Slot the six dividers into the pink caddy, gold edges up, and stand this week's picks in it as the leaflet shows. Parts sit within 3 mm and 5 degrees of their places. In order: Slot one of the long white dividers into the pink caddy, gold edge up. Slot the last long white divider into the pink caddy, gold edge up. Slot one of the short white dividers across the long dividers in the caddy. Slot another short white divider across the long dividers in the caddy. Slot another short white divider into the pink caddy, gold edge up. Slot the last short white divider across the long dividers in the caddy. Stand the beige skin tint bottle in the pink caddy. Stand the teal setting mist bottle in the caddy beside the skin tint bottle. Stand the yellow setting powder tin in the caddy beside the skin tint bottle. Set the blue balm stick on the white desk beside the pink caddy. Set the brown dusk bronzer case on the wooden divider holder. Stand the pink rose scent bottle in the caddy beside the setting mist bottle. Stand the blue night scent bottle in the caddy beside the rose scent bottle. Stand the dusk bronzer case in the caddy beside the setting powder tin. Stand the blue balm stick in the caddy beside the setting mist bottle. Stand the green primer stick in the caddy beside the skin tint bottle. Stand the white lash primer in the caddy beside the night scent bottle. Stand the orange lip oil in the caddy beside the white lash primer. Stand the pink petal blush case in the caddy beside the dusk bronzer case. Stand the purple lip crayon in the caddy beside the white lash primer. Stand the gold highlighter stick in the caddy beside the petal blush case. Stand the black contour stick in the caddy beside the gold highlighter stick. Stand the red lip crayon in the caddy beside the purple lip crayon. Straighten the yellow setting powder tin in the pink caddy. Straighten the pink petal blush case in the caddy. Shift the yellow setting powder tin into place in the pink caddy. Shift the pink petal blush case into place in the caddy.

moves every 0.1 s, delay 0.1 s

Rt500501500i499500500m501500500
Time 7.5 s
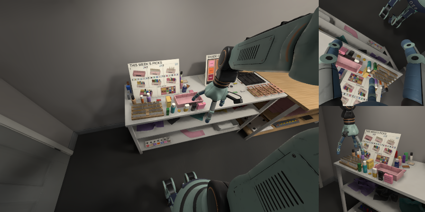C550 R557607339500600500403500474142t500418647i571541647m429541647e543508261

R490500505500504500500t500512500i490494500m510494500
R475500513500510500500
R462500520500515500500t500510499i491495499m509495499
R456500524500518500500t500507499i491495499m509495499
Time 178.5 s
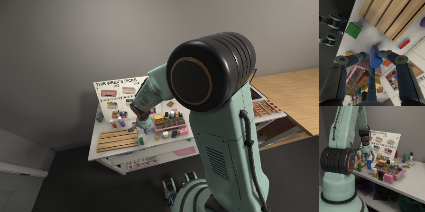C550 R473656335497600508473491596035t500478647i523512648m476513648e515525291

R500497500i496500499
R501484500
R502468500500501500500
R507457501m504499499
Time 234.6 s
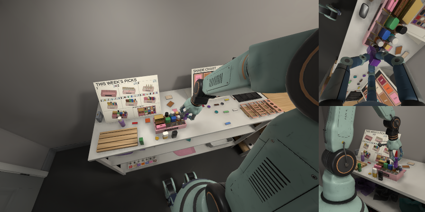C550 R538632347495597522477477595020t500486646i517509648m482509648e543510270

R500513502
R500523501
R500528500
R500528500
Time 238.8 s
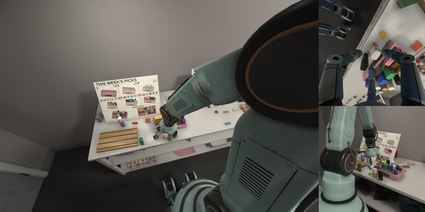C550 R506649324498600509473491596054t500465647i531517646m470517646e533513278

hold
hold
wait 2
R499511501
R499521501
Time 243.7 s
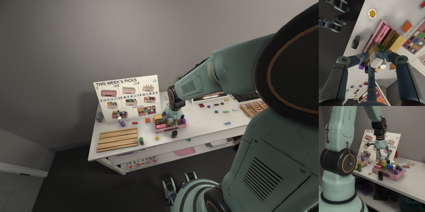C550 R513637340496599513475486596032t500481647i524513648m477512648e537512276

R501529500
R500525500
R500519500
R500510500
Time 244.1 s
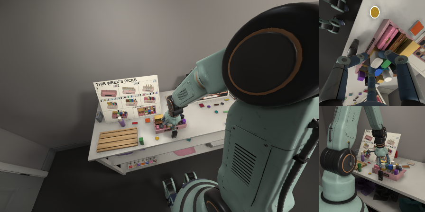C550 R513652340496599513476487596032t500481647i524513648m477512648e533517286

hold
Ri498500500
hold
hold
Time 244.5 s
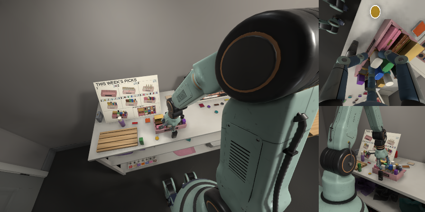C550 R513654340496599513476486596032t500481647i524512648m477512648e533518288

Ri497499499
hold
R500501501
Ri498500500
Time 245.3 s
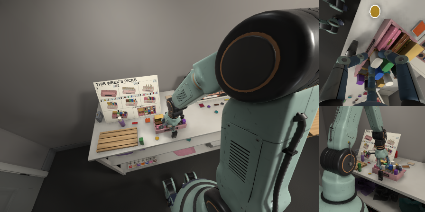C550 R513654340496599513476486596032t500481647i524512648m477512648e533518288

Ri502501500
Ri502501499m498501499
R499500500i503502500m498501500
Ri504502500
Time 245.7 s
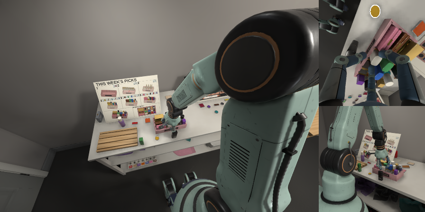C550 R513654340496599513476486596037t500477647i525513647m475513648e533518288

Ri503502501m499500501
Ri501500501
hold
Ri499499501
hold
Ri498499501
Ri498499500
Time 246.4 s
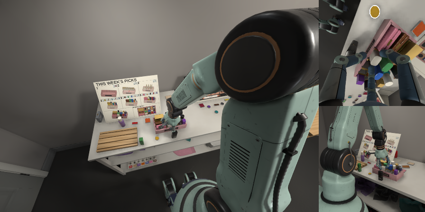C550 R512654340496599513476486596039t500477647i527514648m473514649e533518288

R500499500t500493500i498501498m501501498
R501488500t500488500i504505497m496504498
R502477497500499500500i505505498
R509476486499499500500i505503500
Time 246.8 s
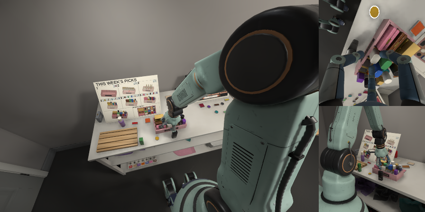C550 R513651340496599513475486596047t500468647i527516646m473516647e533517286

R516483476497499499500
R519495472497498499500
R518506474498498499500
R512512483498499499500
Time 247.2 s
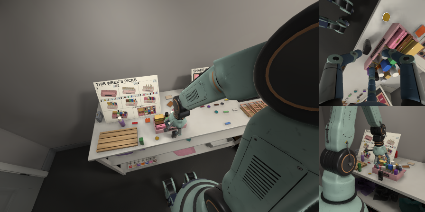C550 R518645331497599511473489596054t500465647i531518647m470518647e538512276

R505512492
R502509497
R501505499
R500502500
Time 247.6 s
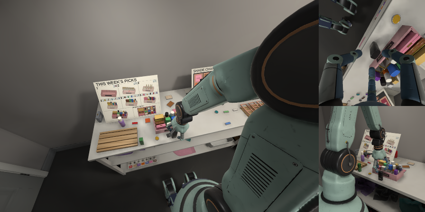C550 R522650326497600509472491596054t500465647i531518647m470518647e538513277

hold
hold
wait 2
R499510499499499500500
R498520497499498500500
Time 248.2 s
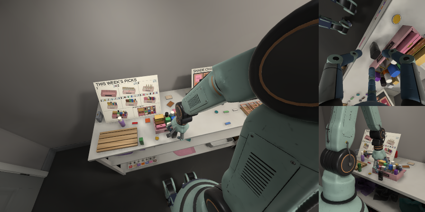C550 R522650326497600509472491596054t500465647i531518647m470518647e538513277

R498521498
R499515499
R500508499
hold
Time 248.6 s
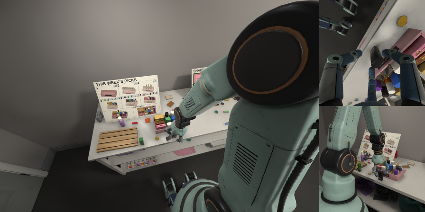C550 R521658325497600508471492595054t500465647i531518647m470518647e535516285

hold
hold
Rt500503501i498499501m502499501
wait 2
Rt500504501i498499501m502499501
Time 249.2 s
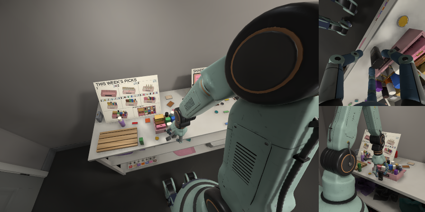C550 R521658325497600508471492595051t500468648i529517648m471517648e535516285

Rt500504500i498498500m503498500
Rt500505500i497498500m503498500
Rt500506499i497498500m503498500
Rt500505499i497498500m503498500
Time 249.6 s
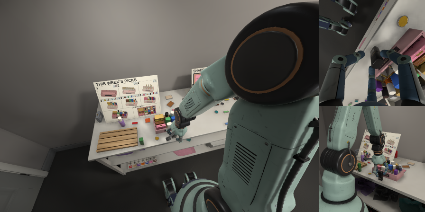C550 R521658325497600508471492595043t500473648i527515648m474515648e535516285

Rt500505499i497498500m504498500
Rt500505500i496498500m504498500
Rm504498499
Ri495498499m505497499
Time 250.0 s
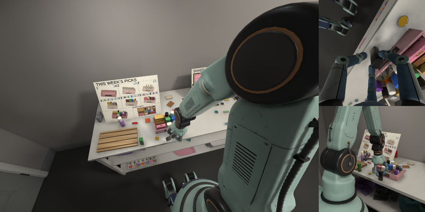C550 R521658325497600508471492595034t500479647i524513648m477513648e535516285

R500497500
R500483501500501500500m504499499
R500466502
R501454505500502500500
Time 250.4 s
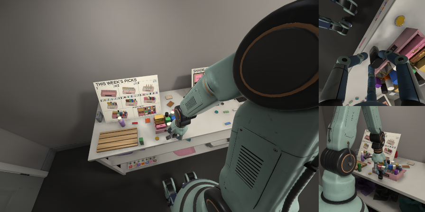C550 R521653325497600508471492595032t500480647i524513648m477512648e536515282

R501450512500503500500m504501499
R502456523
R503465531500502499500
R503479531500502499500
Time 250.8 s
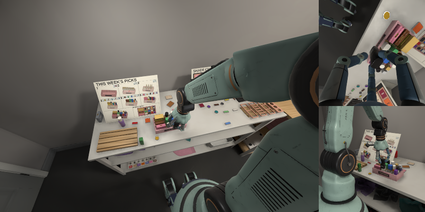C550 R522634333497600508474491596032t500480647i524512648m477513648e541510268

R502491524500502500500
R501497514
R500500506
hold
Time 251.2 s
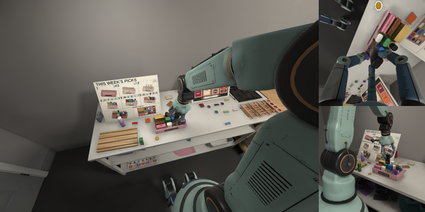C550 R523630342498600508477492597032t500480647i524512648m477513648e540511271

R500500501
hold
hold
hold
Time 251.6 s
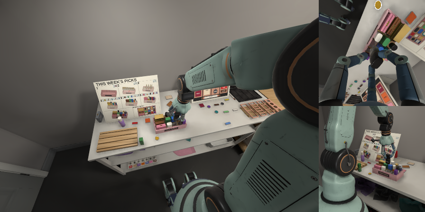C550 R523630342498600508477491597032t500480647i524512648m477513648e540511272

hold
hold
R499501501
R499505502501500500500
R499514502
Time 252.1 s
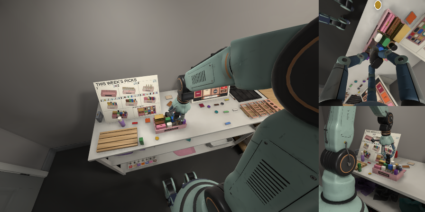C550 R522630342498600509477491597032t500480647i524512648m477513648e540511272

R500523501
R500528501
R500529500
R500529500
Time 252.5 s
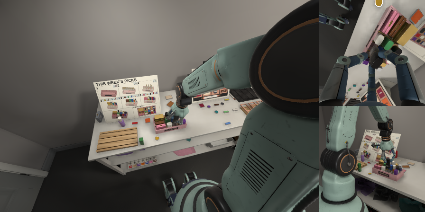C550 R522640343498600509477491597032t500480647i524512648m477513648e539513278

R500527500
R500521500
R500515500
R500508499
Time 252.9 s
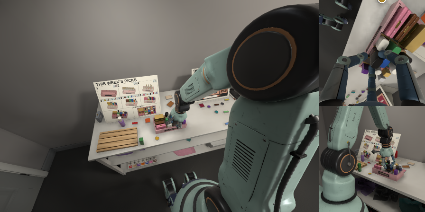C550 R522651343498600509477491597032t500480647i524512648m477513648e536517287

hold
Ri498500500
hold
hold
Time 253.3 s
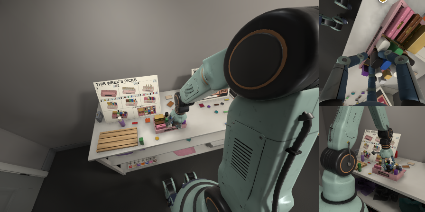C550 R522652343498600509477490597032t500480647i524512648m477513648e536518288

hold
Rt500497499i502501499m497501499
Rm498501499
Ri502501499m498501499
Rt500496500i503502500m496502500
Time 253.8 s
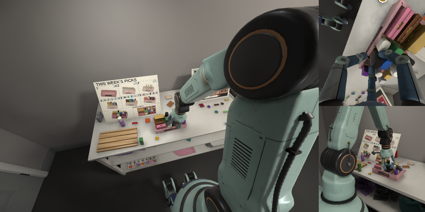C550 R522652343498600509477490597036t500478646i525513647m475514648e536518288

Rt500496500i503502500
Ri503502500m497502500
Ri502502499m498502499
Ri502502499m498502499
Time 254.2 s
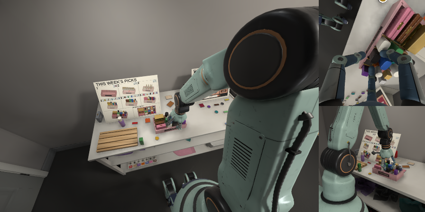C550 R522652343498600509477490597044t500474646i528515647m472516647e536518288

Ri502502499m498502499
Ri502502500
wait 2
R500483500t500497500i496498500m504498500
R501467503500499500500
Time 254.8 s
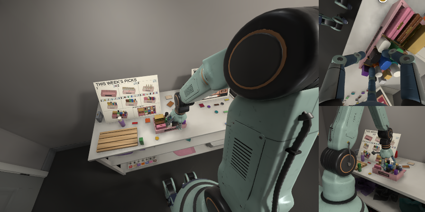C550 R522652342498600509477491597048t500474646i530518647m470518646e536518288

R502469519500496502500t500498500i496498500m504498500
R504482537501492505500t500501500i499500500m500499500
R503491548502484510500t500506498i494496498m506496498
R501497550504477514500t500500501i498499500m502499500
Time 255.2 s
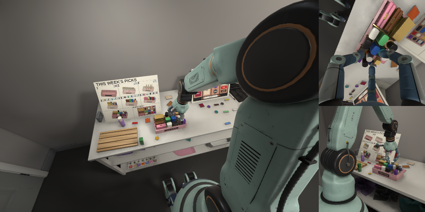C550 R523640353492599510468488594044t500472646i526516646m473515646e538516285

R498501550507474515500t500504499i493496498m507496498
R494504550509474515500t500497501i501501501m499501501
R490508548511475515500i502501501
R486512547513476516500
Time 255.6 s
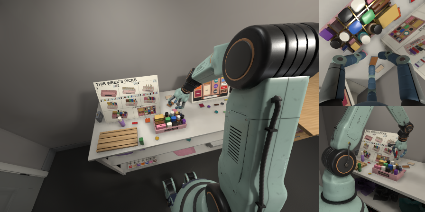C550 R521641375467594511441470575036t500474646i523513646m477513646e542524299

R484515545514477515500
R483516543515478515500
R481516543517478515500
R481516543518480514500
